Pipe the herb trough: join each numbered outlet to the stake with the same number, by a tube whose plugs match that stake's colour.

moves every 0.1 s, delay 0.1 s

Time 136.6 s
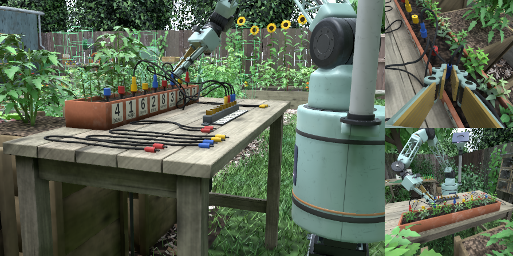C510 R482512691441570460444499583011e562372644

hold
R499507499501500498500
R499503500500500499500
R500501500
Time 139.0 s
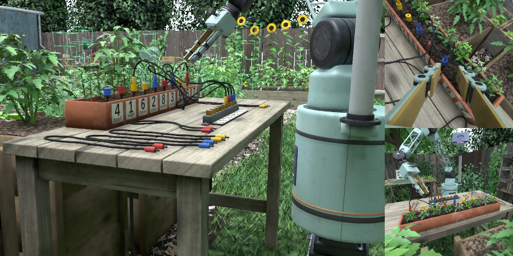C510 R499494698435574483462487591047e578353627

R530502497511515495500
R531508497511515494500
R531511496510515492500
R532513495509514490500
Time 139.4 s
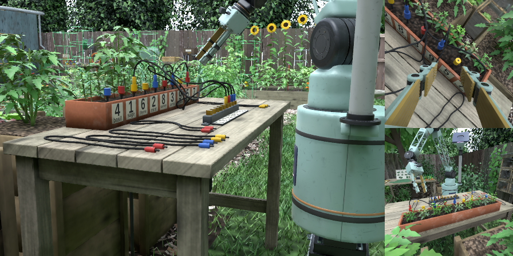C510 R513495697437577511483472594057e585342611

R532515496508514488500
R532516497507514486500
R531517497505514485500
R532518497504513484500
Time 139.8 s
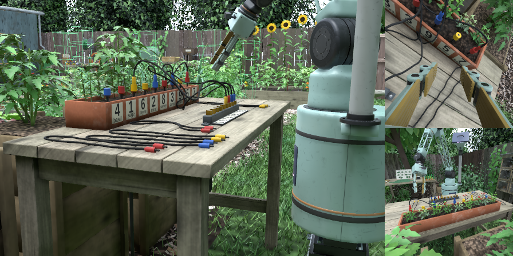C510 R529501695456583535499461592057e585336598

R532517499503511484500
R532517499502511483500
R533518499501511482500
R532518500501511482500
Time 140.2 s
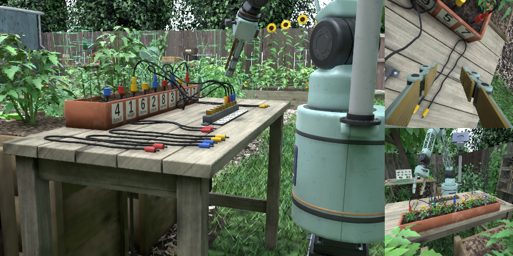C510 R544508695482588544506456590057e581335597

R532517501500511482500
R530516501498512482500
R528514501496512483500
R526512502495512484500
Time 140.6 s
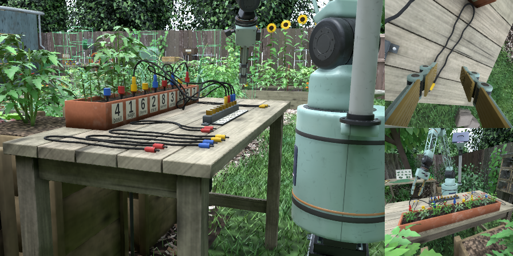C510 R556514695507589544509455589057e575338600

R523512503494513485500
R520512503493513486500
R518511504491513487500
R516511504490512487500
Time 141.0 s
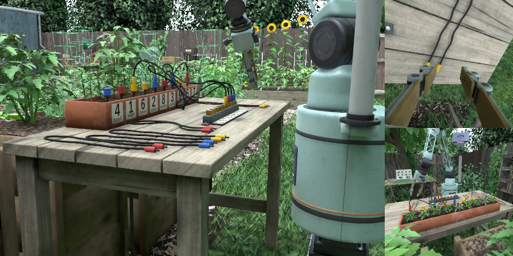C510 R569519695535589530518462591057e566347613

R512513504489512488500
R510513504488512490500
R508514505487511491500
R506515505487511491500
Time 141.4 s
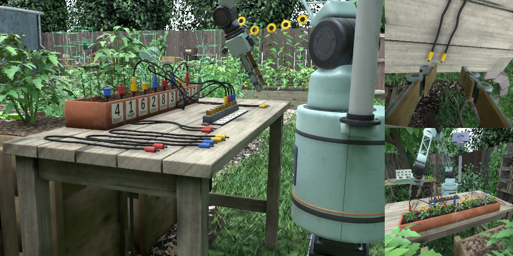C510 R575524696552585506530475592057e560359629

R504515504487511492500
R504515503486511493500
R503514503487510494500
R502514503488509494500
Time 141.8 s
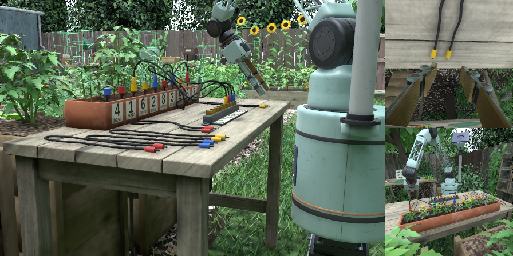C510 R577530697559578479543491590057e557375646

R502511502490508495500
R501509503493506497500
hold
R500502501
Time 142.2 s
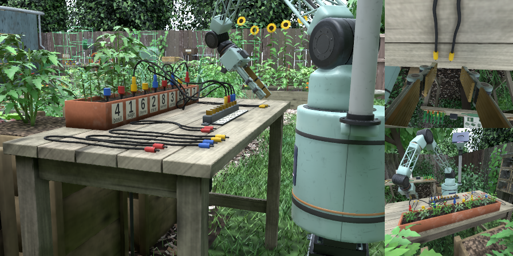C510 R578534697560571463553500585057e556386655

hold
hold
hold
R500507501500499500470
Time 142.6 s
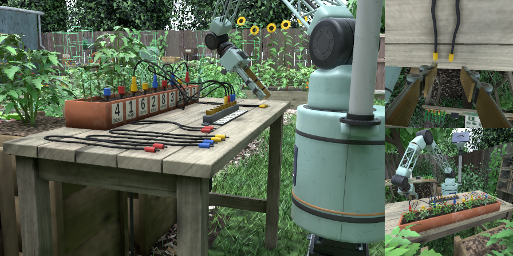C510 R578534697560571463552500585057e556386655

R500515501
R500518501500499500500
R500516500500498500500
R500511500
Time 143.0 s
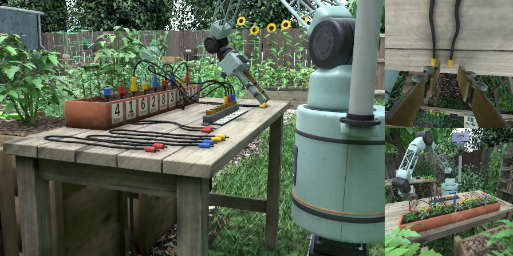C510 R578539698561571463552500586036e555389657

R500507500
R500503500
hold
R500501500500500500490
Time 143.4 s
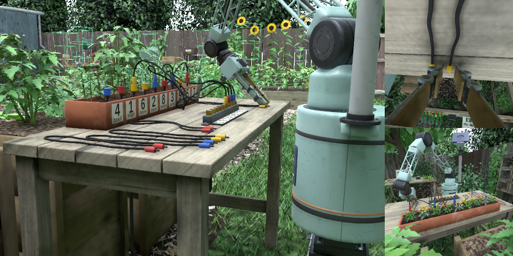C510 R578542698561571464550500586027e554391658

R500501500500500500490
R500501500500500500490
R500501500500500500479
hold
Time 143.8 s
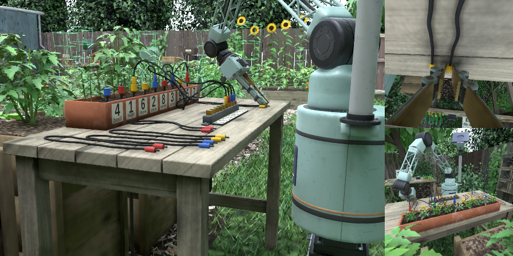C510 R578542698561570464550500586015e554391659

R500500500
hold
hold
hold
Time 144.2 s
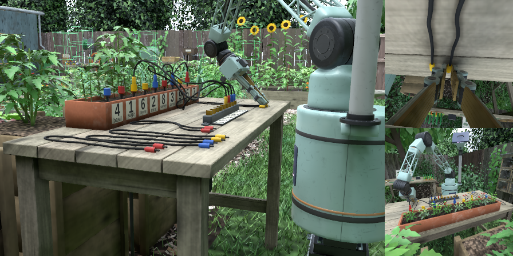C510 R578542698561570464550500586011e554391659

hold
R499495500502503504500
R499490500505506509500
R499485500507508513500
R498482501508509516500
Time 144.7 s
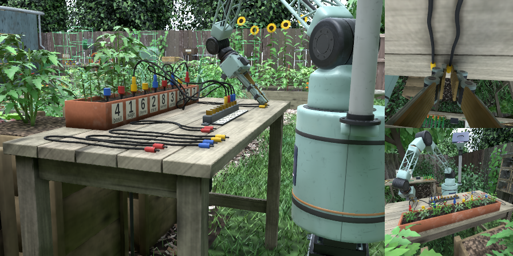C510 R578541698556575465553500584011e557387657

R495479500509509516500
R494477499509509516500
R492476498509508516500
R490476497508508517500
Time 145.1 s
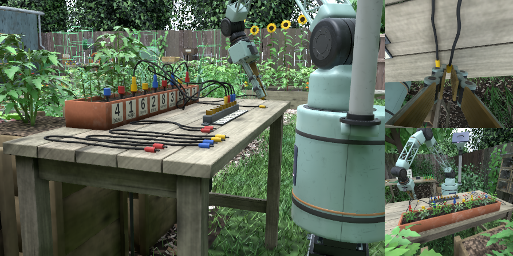C510 R576532697534589470563502577011e570370646

R487476495509508517500
R486476493509508516500
R484476491509508516500
R482477490509508516500
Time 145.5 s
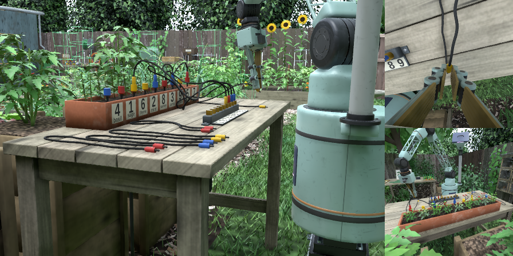C510 R569520695506598482572508569011e583352627

R480477488509509515500
R479478486509509515500
R478479484510510515500
R479480482510511514500
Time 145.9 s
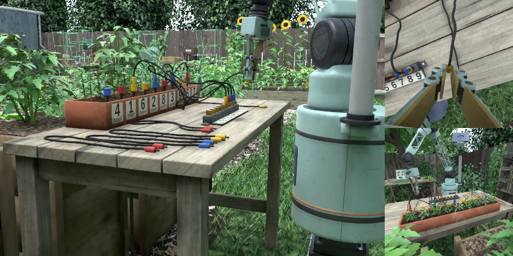C510 R561511689484599497578514561011e590340610

R478481480509512512500
R478483479509513510500
R478485477509514509500
R478486476508515507500
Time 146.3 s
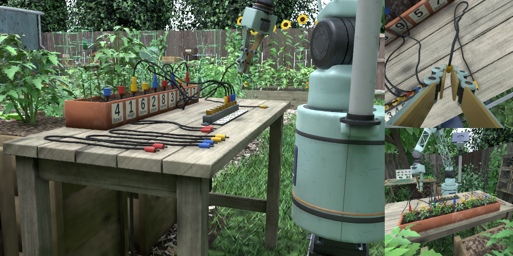C510 R552504682471595514585518550011e592334595

R479487475507516505500
R480489475507516503500
R483490475507516501500
R485491476505516500500
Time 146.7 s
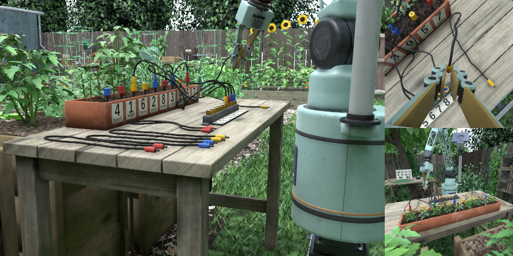C510 R543498672471589534593519530011e590328577

R487493478504514500500
R488496480504512499500
R489496480504512499500
R491499478503513498500
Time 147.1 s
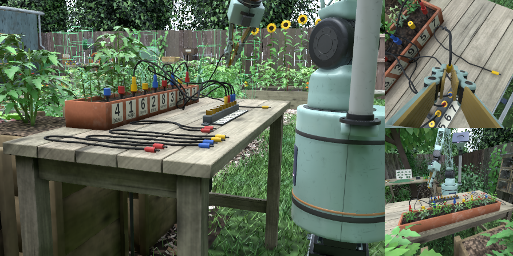C510 R537495660482586548598516507011e586325562

R492500478502513498500
R491501479503512498500
R492502477502512498500
R493502476502512497500
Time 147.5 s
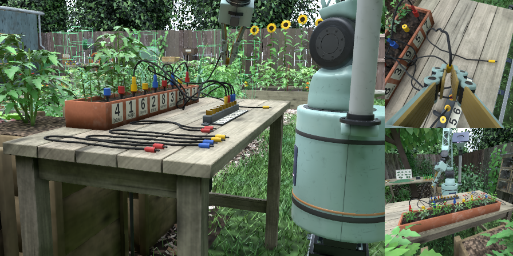C510 R534494652494584555599514490011e582325558

R495504473501513496500
R496506470501513496500
R497509468501513496500
R498512466501513496500
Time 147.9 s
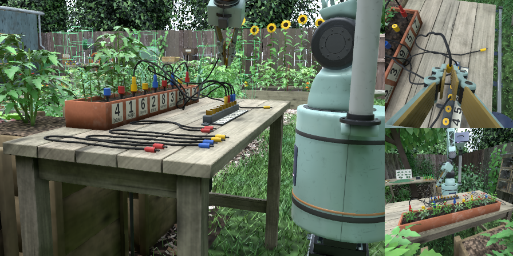C510 R532495640509581558595510472011e574326556

R498517465501512495500
R498523466501511494500
R498529469500511494500
R496534477500510494500
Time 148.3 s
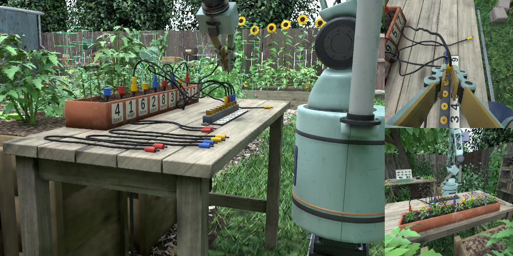C510 R531502625524577559590505456011e556330555

R493536485501508495500
R490537493501506496500
R489534498501504498500
R488528502501502499500
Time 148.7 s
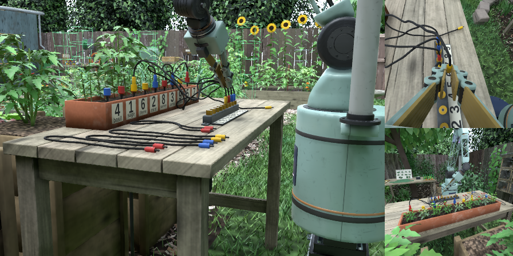C510 R529517617538572557583500445011e528342559

R489520503502501500500
R493510502
R498503501
hold
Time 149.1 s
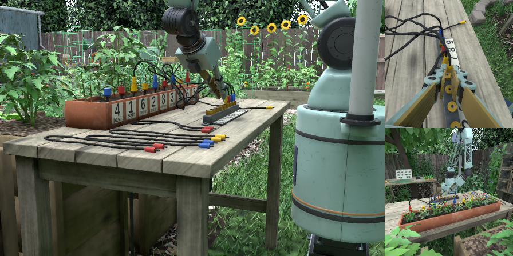C510 R525526618542570558582499442011e513352562

hold
hold
hold
hold
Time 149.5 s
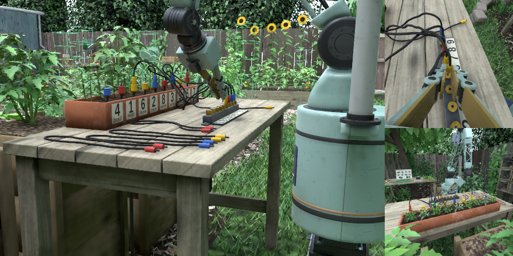C510 R525526618540571558582500443011e514351562

hold
hold
hold
hold
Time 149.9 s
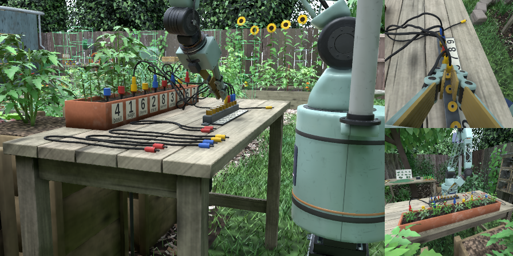C510 R525526618541571558582500443011e514351562

hold
hold
hold
hold
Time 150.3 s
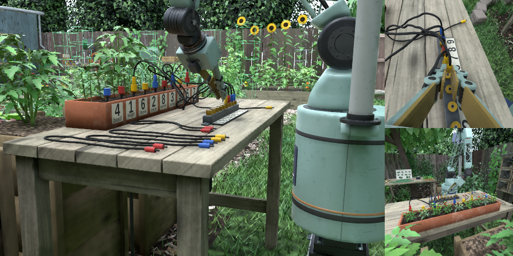C510 R525526618541571558582500443011e514351562

R500503500
R500506500
R499508500
R500507500
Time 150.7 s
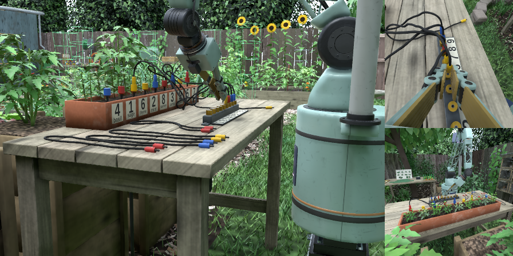C510 R525527618541570558582500443011e513352562

R500506500499500501500
R500504500
R500503500
hold
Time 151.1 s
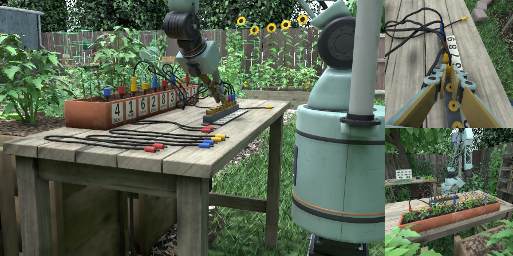C510 R525530618540571558582500443011e511354563

hold
R500506500
R500510500
R501513501498500501500
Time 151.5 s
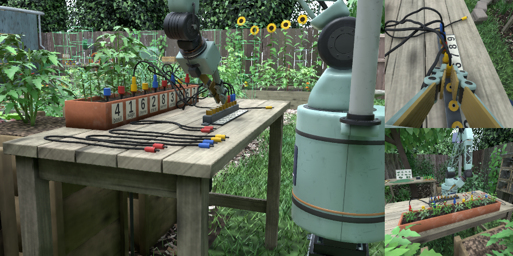C510 R525530618540571558582500443011e510354563

R501515501
R501513501
hold
hold
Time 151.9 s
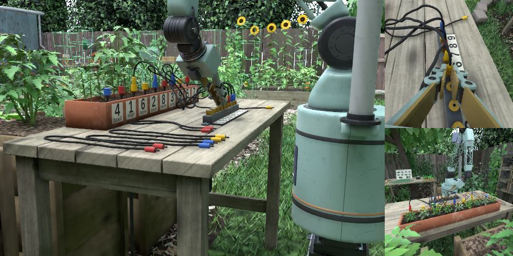C510 R525532618540570559582501443011e507356563

hold
hold
hold
R501506500
R500502500498500501500
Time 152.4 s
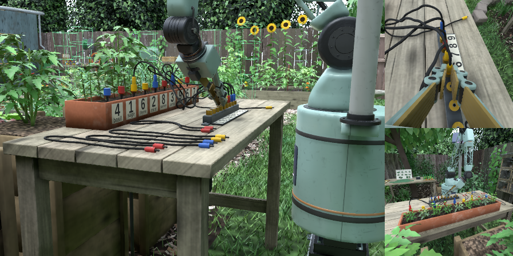C510 R525532618541570559582500443011e507356563

R500501499
R500499499
hold
hold
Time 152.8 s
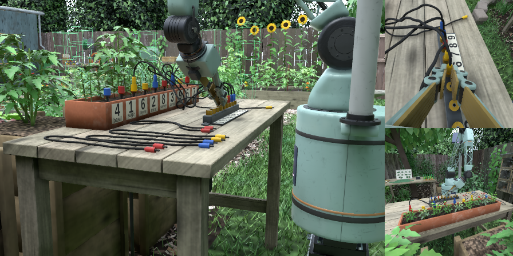C510 R525532618540570558582500443011e508356563

R500499499500501500516
hold
hold
hold
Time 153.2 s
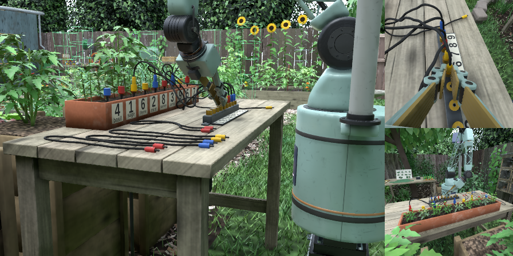C510 R525532618541571558582500443024e509355563

hold
hold
R498498498
R496493494
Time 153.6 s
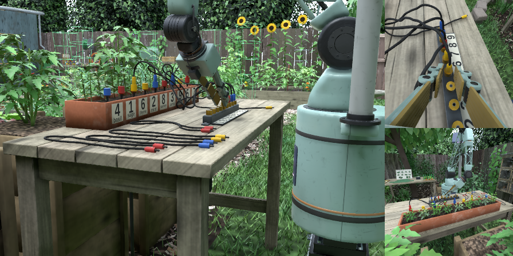C510 R525532618541571558582500443027e509355563

R492486489
R488479483
R487474482499498501500
R491470488496495502500
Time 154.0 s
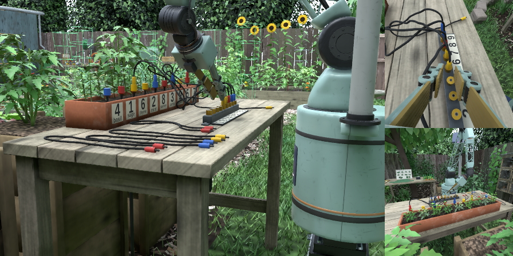C510 R520523611539571558583500444027e517348555

R496470499494492503531
R500471508492490505500
R502474516492488506500
R505476523493487507500
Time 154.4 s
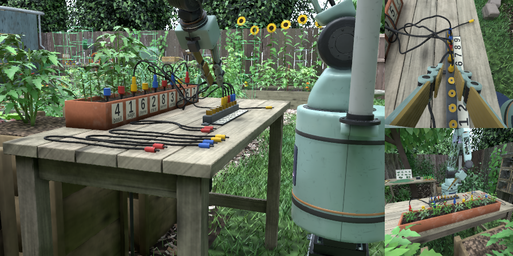C510 R519510614526580555590501457040e542335553

R506481527494487507500
R507485528495488506500
R507488528497489505500
R507491529498490504500
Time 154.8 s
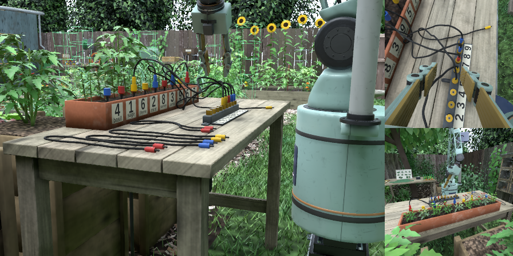C510 R522503626508586550596506474058e565327556

R508493528498490504500
R508495528498490504500
R510494527499490504500
R511496526499490504500
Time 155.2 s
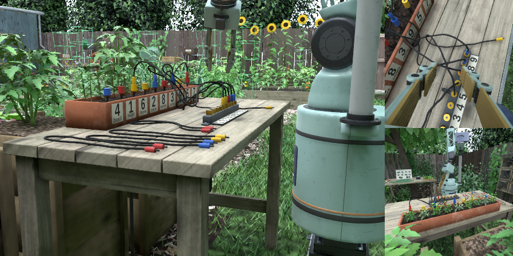C510 R525501637497589546599510487058e574326558

R513497523499490504500
R514497521500490503500
R515496520500490503500
R517497519500489502500
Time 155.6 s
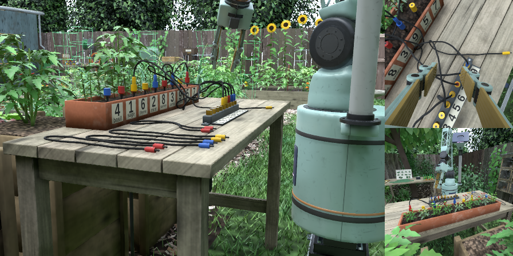C510 R531500646485589543599516502058e582325560

R519498517500488502500
R521498514500487502500
R525498512501486500500
R527499510502485499500
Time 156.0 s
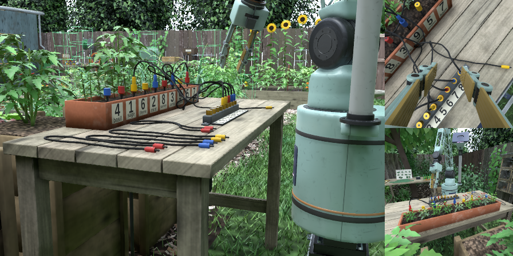C510 R541500654472589536595520525058e590325565

R529501508502484497500
R530502508501483495500
R529504507501483494500
R528507506500483493500
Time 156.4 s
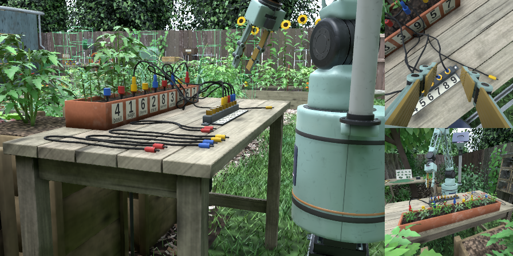C510 R552499657467589531587516547058e595325568

R525508507499484491500
R523508508499484490500
R521510509498484490500
R519511510497485489500
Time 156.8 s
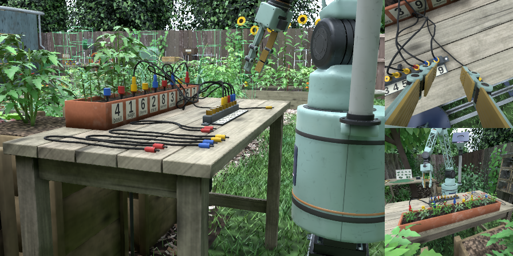C510 R564503660471594520571507570058e598327577

R515512512497486488500
R513512512497486487500
R511513513497486486500
R509514514497487485500
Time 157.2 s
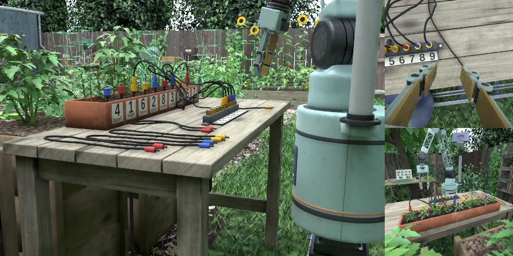C510 R571508665484598510554500584058e595330587

R508515514497488485500
R506515514497489485500
R505515513497489484500
R504515512497489484500
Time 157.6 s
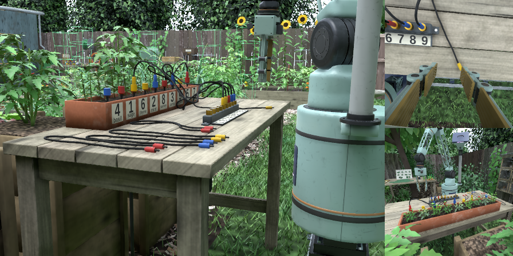C510 R575514670502600503539496592058e590334597

R503516512498490484500
R502516511498490483500
R501516509498490483500
R501516508498490483500
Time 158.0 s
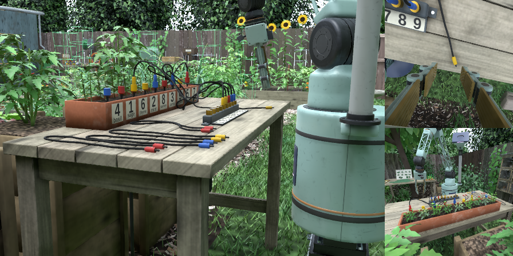C510 R577520675525597500523494597058e580341609

R501516506499490483500
R500516506499490483500
R500515504499489483500
R499515503498489483500
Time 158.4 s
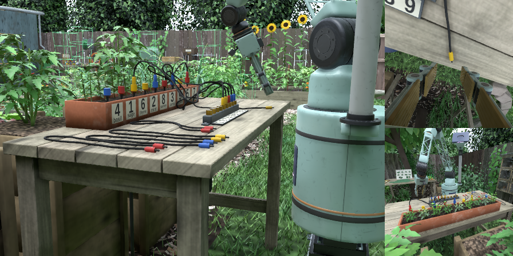C510 R579528679550587503504494600058e563353621

R498513501498489484500
R498512501498490485500
R499510500498491487500
R499508500499493490500
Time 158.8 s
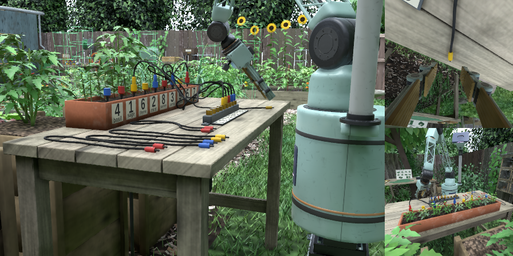C510 R579532679565576508490498599058e551361627

R499503499500496494500
hold
R500500500
hold
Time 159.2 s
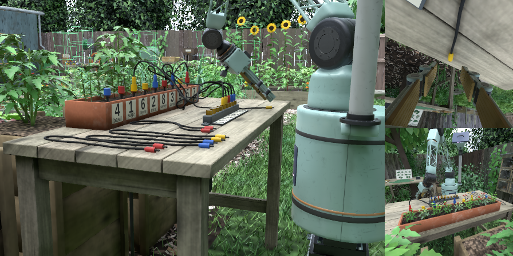C510 R579534679570570511484500599058e544366629

hold
hold
R500508500500500500469
R500515500500499500500
R500518500
